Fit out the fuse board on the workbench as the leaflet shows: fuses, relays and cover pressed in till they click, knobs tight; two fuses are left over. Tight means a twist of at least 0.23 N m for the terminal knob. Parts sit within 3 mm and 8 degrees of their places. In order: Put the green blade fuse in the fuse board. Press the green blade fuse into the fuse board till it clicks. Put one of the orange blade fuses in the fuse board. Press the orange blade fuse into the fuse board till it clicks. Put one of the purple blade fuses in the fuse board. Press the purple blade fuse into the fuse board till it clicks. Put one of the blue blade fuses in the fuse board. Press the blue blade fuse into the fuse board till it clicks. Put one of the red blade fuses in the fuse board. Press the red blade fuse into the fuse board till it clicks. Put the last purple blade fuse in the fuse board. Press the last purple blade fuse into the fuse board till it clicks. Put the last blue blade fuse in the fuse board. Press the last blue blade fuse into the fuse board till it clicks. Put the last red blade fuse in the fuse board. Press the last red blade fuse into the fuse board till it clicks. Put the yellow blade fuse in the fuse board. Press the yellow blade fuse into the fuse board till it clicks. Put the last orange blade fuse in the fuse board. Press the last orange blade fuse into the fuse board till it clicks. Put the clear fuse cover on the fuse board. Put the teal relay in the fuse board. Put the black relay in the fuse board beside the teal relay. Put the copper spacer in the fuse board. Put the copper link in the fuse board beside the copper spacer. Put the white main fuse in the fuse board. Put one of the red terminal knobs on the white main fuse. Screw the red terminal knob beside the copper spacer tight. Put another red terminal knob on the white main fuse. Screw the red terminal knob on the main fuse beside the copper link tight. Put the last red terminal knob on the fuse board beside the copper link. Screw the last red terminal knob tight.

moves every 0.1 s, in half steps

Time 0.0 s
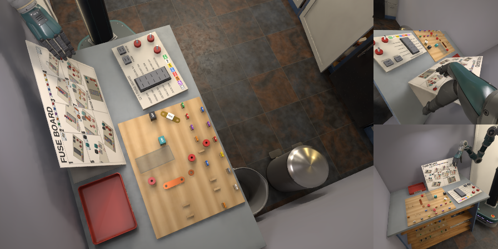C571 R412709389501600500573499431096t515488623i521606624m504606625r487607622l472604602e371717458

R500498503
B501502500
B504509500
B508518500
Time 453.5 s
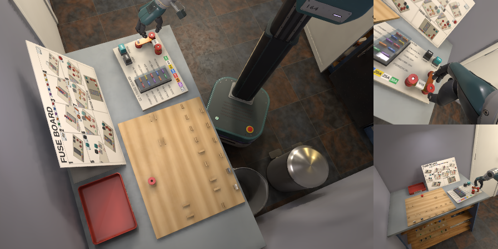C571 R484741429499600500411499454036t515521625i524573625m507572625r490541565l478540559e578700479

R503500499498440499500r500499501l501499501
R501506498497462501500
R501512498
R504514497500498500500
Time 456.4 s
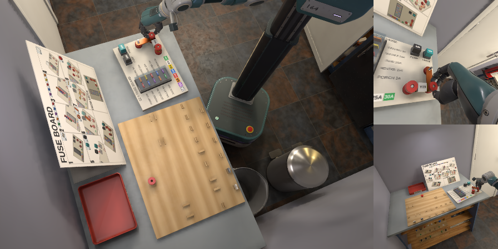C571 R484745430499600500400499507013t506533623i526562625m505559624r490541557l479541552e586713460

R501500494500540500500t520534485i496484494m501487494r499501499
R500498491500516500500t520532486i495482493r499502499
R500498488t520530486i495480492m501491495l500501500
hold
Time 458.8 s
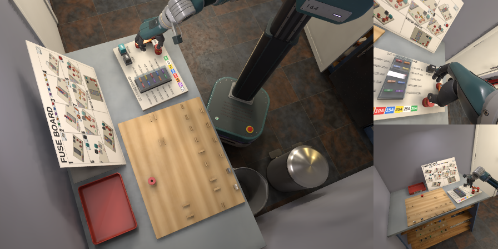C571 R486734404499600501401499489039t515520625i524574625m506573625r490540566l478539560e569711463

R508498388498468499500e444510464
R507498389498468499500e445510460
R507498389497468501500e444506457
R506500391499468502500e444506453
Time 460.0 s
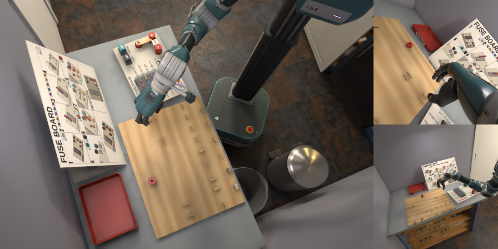C571 R489734334499600500432499427039t515520625i524574625m506573625r490540566l478539560e536712427

R509496393497466501500
R508496392498468499500
R509498390498468499500
R510498391497468501500
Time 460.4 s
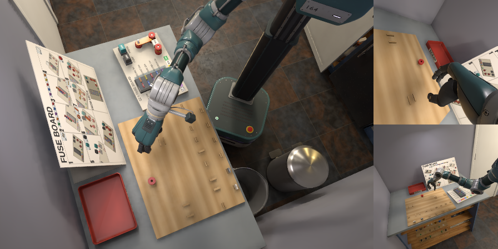C571 R490734310500600500451500413039t515520625i524574625m506573625r490540566l478539560e530707409

R509498393497468501500
R508498395497468501500
R508502399497468501500
R510520416498472499500
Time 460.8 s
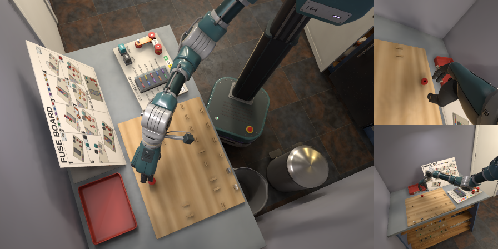C571 R491735289500600499472499404039t515520625i524574625m506573625r490540566l478539560e528699389

R509538439498476499500
R508550465497480501500
R505550487497484501500
R504540500497490501500
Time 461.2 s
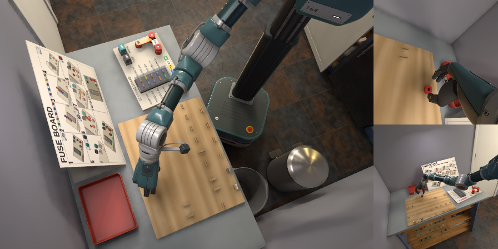C571 R491745282500600499485499401039t515520625i524574625m506573625r490540566l478539560e529694380

R505528503
R505516503500498500500
hold
hold
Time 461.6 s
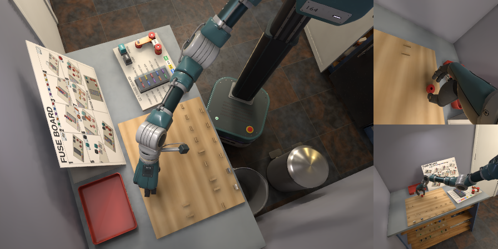C571 R491748282500600499487499401039t515520625i524574625m506573625r490540566l478539560e530694380

hold
R503498502
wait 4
R504496505
hold
hold
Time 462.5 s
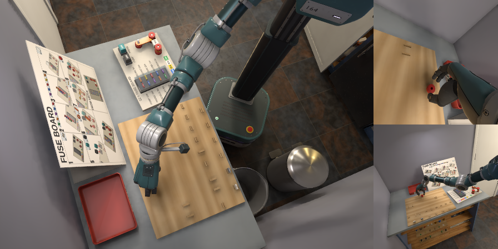C571 R492748282500600499487499401039t515520625i524574625m506573625r490540566l478539560e530695380

hold
R500510504
R497520505500502500500
R497524505
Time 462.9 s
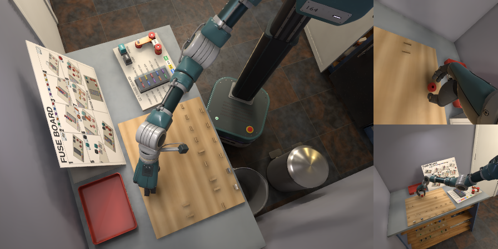C571 R491751283500600499486499401039t515520625i524574625m506573625r490540566l478539560e530695380

R498516503499502502500
R501508503
hold
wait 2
Rt500505500i500495500m500495500
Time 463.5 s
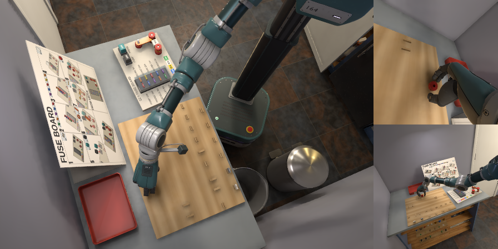C571 R490753283500600499485499401039t515520625i524574625m506573625r490540566l478539560e531695380

hold
Rt500505500i500495500m500495500
Rt500505500i500495500m500495500
Rt500505500i500495500m500495500
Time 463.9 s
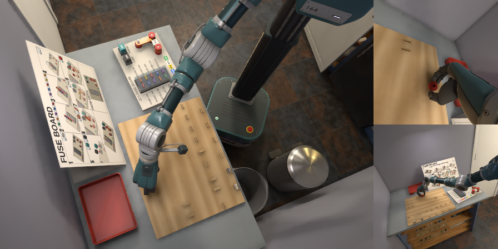C571 R490753283500600499485498401026t515526625i524567625m506567625r490540566l478539560e531695380

Rt500505500i500495500m500495500
Rt500501500i500499500m500499500
Rt500506498i499497499m500498499l501500499
Rt501512496i499495498m500495497r500500497l501500497
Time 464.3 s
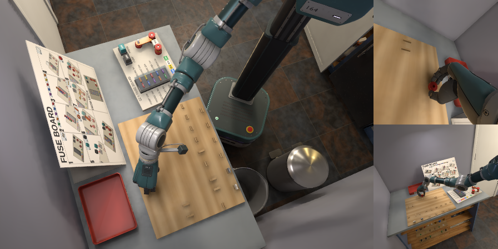C571 R490753283500600499485498401023t515527625i524565626m506565626r490540566l479539560e531695380

Rt501516496i499493498m500493497
R503490504t501514496r500500497l501500497
R503478504i499493498r500500497l501500498
R503460504500496500500l500500498
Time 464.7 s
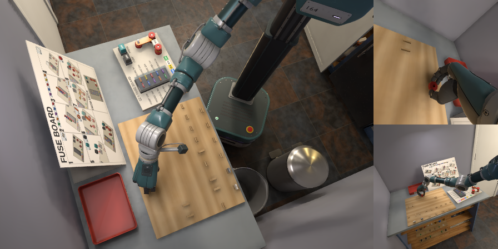C571 R490751283500600499485498401021t516529624i524565625m507564625r490540562l479539556e530695380

R503440504500490500500r500500497l500500498
R500426516500484500500
R497424542500478500500r500501497l500501498
R493442574500476500500
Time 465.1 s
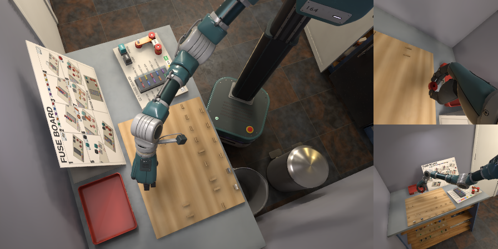C571 R490738287499600498496498400021t516529624i524565625m507564625r490540559l479540553e526694385

R491468598501474498500
R489492611503474499500r500501498l500501498
R488500612503474499500
R488502612501474498500
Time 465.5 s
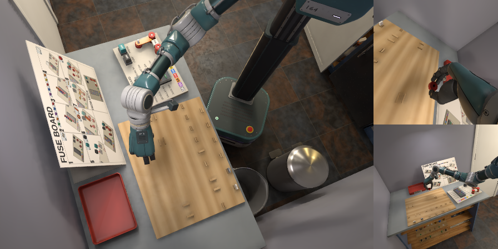C571 R487733308499600499514499401021t516529624i524565625m507564625r490541557l478541551e519697403

R487502614501474498500r499502499l500501500
R488502615501474498500
R488502615503474499500
R487502614503474499500e494490577
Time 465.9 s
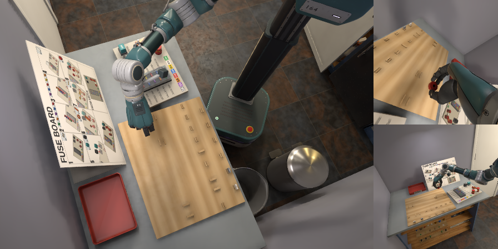C571 R484733332499600499533499405021t516529624i524565625m507564625r490543556l478542551e516696422

R487502614500474500500
R488502612500474500500
R487502614503474499500
R487502614503474499500
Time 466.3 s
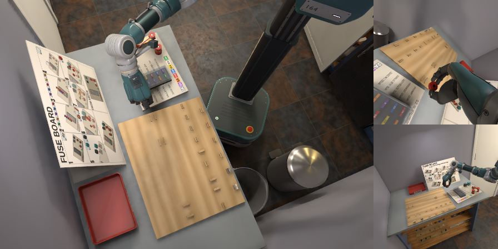C571 R480733355498600499550500413021t516529624i524565625m507564625r490543556l478542551e516693439

R487500614501474498500
R488500615501474498500
R487500614500474500500
R487502614502476501500
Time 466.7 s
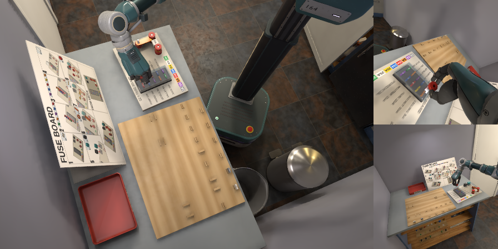C571 R477733378498600498565500424021t516529624i524565625m507564625r490543556l478542551e517689452

R487502614502476501500
R487502614501474498500
R488500612501474498500
R489500606502476501500e500464541
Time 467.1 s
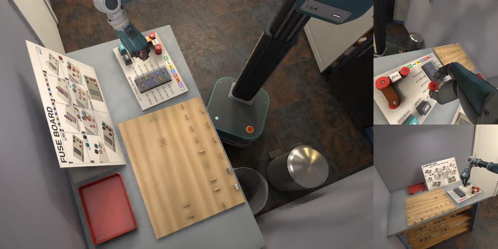C571 R474733401498600498578500438021t516529624i524565625m507564625r490543556l478542551e519685461

R492502596502480501500e495456541
R494504581501482498500e492452535
R493504565501486498500e493464521
R495508545502490501500e495482509
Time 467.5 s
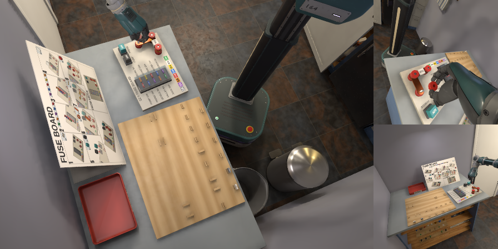C571 R472734419498600497586500448021t516529624i524565625m507564625r490543556l478542551e519676469

R499514527502494501500e497494501
R500514512
R501508503
hold
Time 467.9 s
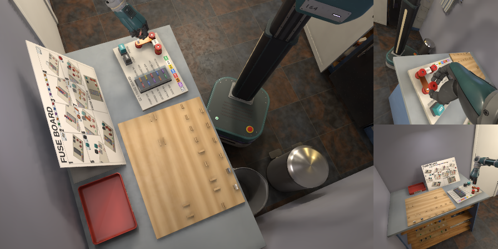C571 R471737423498600498587501451021t516529624i524565625m507564625r490543556l478542551e519676470

hold
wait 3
R504500497
hold
hold
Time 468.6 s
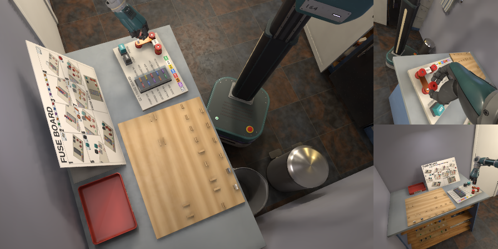C571 R471737422498600498587501451021t516529624i524565625m507564625r490543556l478542551e519676470

hold
R499508493
R498516487
R499512490
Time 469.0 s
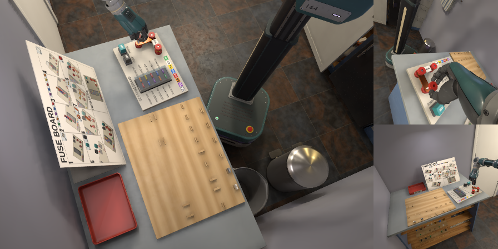C571 R470739421498600498587501451021t516529624i524565625m507564625r490543556l478542551e519676468

hold
R503498499
hold
hold
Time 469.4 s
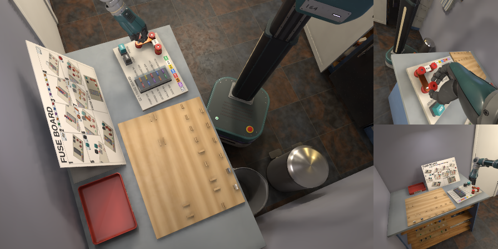C571 R470739421498600498587501451021t516529624i524565625m507564625r490543556l478542551e518677468

R503502499500500496500
R501504498502502492500
R500504500501510494500
R503504499501522498500
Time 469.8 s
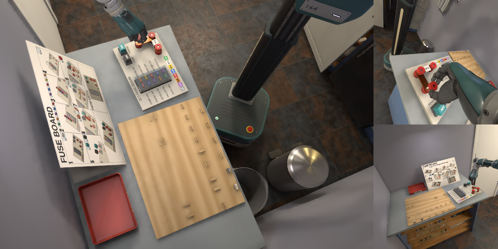C571 R470740421502600499584498446021t516529624i524565625m507564625r490543556l478542551e517677466

R504504500500532500500
R503502502500534500500
R502500501500522500500
R503500499
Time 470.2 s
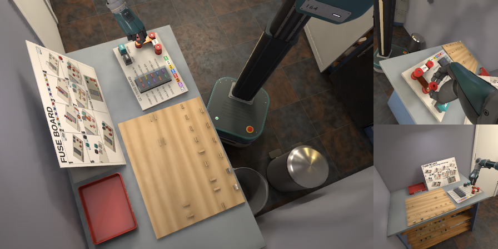C571 R470741421502600498573498431021t516529624i524565625m507564625r490543556l478542551e521680469

hold
hold
R503506499499516502500
R504512500499532502500
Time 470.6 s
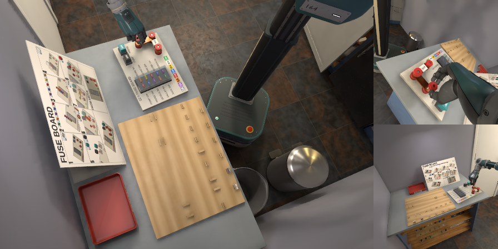C571 R470742421501600498567498426021t516529624i524565625m507564625r490543556l478542551e523680470

R504512500502538501500
R503508499502536501500
R503504499500538500500e523510515
R503502499500544500500
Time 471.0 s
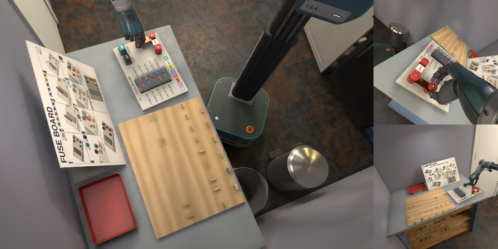C571 R470744421501600498544498410021t515529624i524565625m507564625r490543556l478542551e529684473

R503500499500566500500
R505500498502592501500
R505500498502606501500
R505502498502608501500
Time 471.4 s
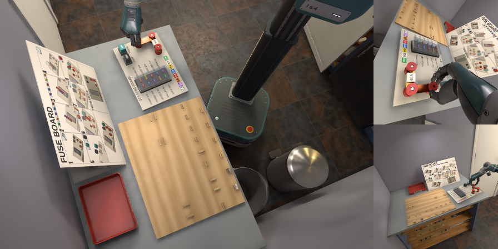C571 R471744422500600498479498402021t514529624i524564625m507564625r490543556l478542551e544689480

R505504498502610501500
R504504497502610501500e581548486
R504504497502610501500
R503502495502610501500t504513497i498493498m499492497e568586419
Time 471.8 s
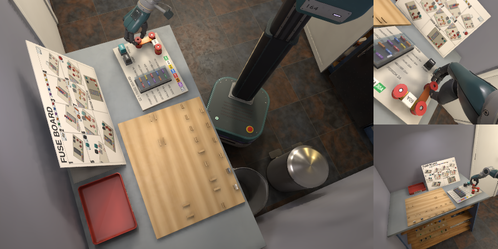C571 R471744422499600498416498446021t514529624i524564625m507565625r490543556l478542551e562699478

R503502495502610501500
R503502495502610501500
R503502495503610499500
R501500494504610497500
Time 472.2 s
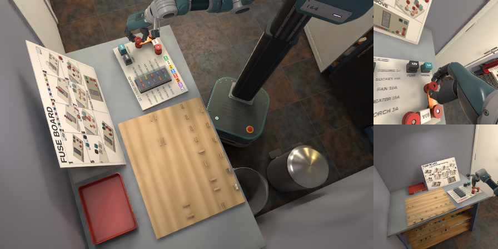C571 R471744422498600499403498522021t516529624i524565625m506564625r490543556l478542551e571716453

R501500494504610497500
R501500494503610499500
R501500494503610499500t501514496m500494498e445506373
R501500494504602497500
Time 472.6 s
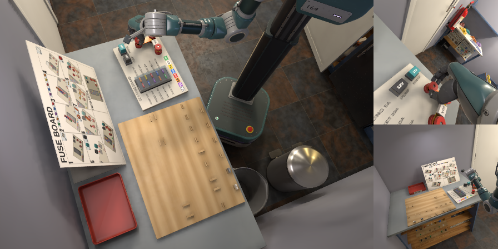C571 R471745422498600500447499585021t515529624i523565625m506564625r490543556l478542551e565722424

R501498494504564497500
R503498495501524498500
hold
hold
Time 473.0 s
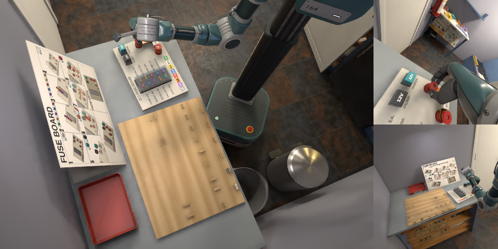C571 R471745422498600501465498594021t515529624i524565625m506565625r490543556l478542551e560721415

R502500497501502498500t502509498i499494499m500494498
R503500499501506498500t500503499i500498499m500498499
R503500499501506498500t500499500i500501500m500501500
R503500499499498497500t500499500m500501500
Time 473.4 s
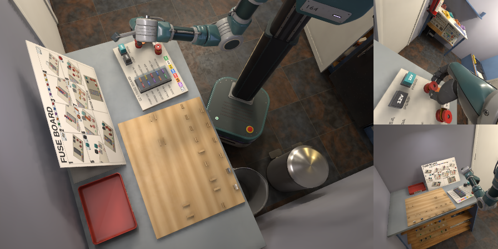C571 R471745422499600502468498595023t515528624i524566625m506566625r490543556l478542551e560720415

R503500499498460499500t500498500i500502500m500502500
R503500502498418499500t500497500i500502500m500502500e543508586
R505498503500396500500t500494500i500505500m500505500r500499501l500499501
R503498504499392502500t500494500i500505500m500507499r500499502l500500503
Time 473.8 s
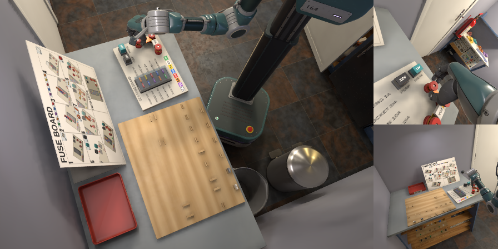C571 R472745422499600501421498562032t514524624i524570625m506571626r490542557l478541552e567721429

R502500501497392501500m500505500r500498506l500499504e530478634
R502500501498392499500m500501500r500499504l501498506
R501498503497392501500
R501498503497390501500r500498503l500500502
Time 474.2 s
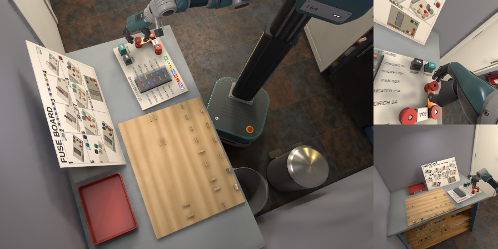C571 R471745422499600500401499488037t514521624i524573625m506573625r490541561l478540558e571714457

R501498503497390501500r500498503l500500502
R502498501497390501500r500499503
R500498500496392500500e424406583
R498498499497392498500r500501501l501499501e416426544
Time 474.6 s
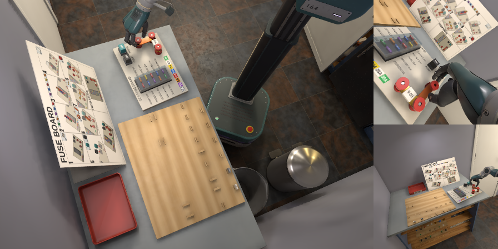C571 R471744422499600499438499421037t514521624i524573625m506573625r490539565l478540559e559695481

R497496496498392499500r500501501
R497494496497390501500r500501501
R499494497496390500500
R499496497497390498500
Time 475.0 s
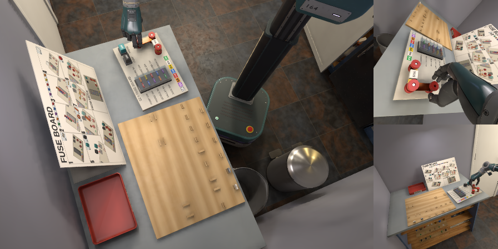C571 R471744422500600498512498401037t514521624i524573625m506573625r490540566l479539560e541686481

R497496496498392499500
R497496496498392499500
R500498496499390497500
R500496496501390498500
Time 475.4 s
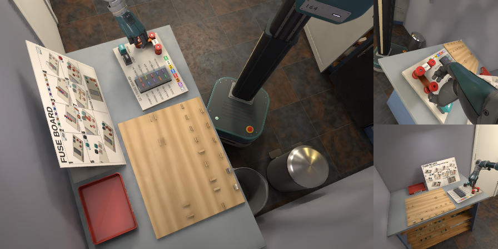C571 R471745421501600498579498439037t514521624i524573625m506573625r490540566l479539560e521679470

R499494497500392500500
R501494498500400500500e435454443
R500494500501436498500
hold
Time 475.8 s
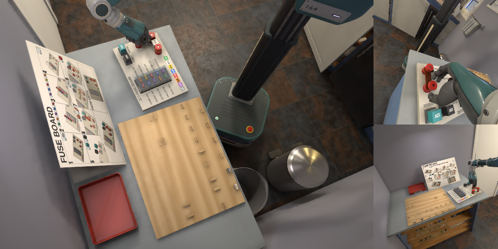C571 R470744420502600500600498492037t514521624i524573625m506573625r490540566l479539560e509671459

R503498502
R503498502500500500500
hold
hold
R503498502500504500500t501502500i500497500m500497500
